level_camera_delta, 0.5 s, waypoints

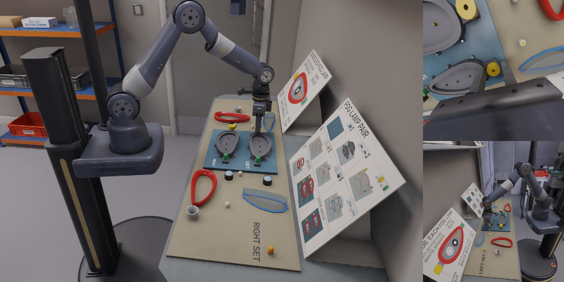R 188 564 1035, 0 100 0, 23 0 97, 36. Base. Camera 625, 0 52 85, 100 1 0

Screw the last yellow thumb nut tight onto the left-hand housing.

R500501500500478500481
